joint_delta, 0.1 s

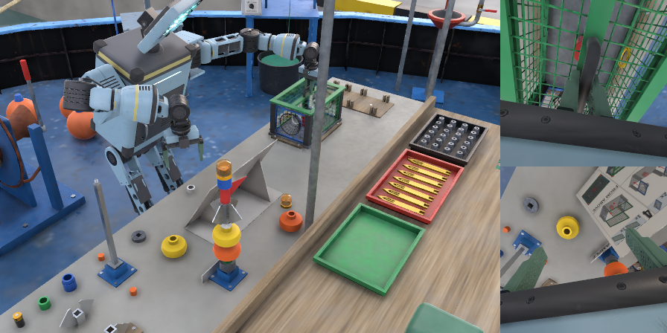R joints -30 135 51 105 -64 76 -98, 470 -263 347, 0 1 -100, 56 83 1, 110. L joints 107 79 -95 58 93 -83 70, 414 708 217, 0 0 -100, -100 0 0, 13. Torso joints 465. Base. Camera 1480 -1248 1300, -48 66 -58, 81 59 0

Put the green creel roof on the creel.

L487499499500505513500487 B500500500
